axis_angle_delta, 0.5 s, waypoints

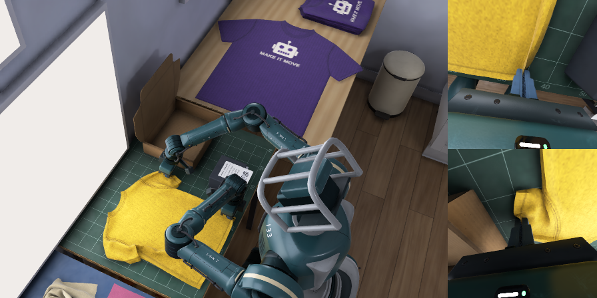R 600 -169 17, 17 0 -98, -4 100 -1, 3. L 304 -121 15, 1 0 -100, 4 -100 0, 3. Base. Camera 12 729 1579, 23 -56 -79, -89 -45 6

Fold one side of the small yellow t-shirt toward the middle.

right position: 0.0 0.3 -0.2; rotation: -0.21 0.87 0.45 0.2; gripper: 0.1
left position: 0.0 0.4 -0.1; rotation: 0.70 0.43 0.57 0.1; gripper: 0.0
base: 0.0 0.0 0.0
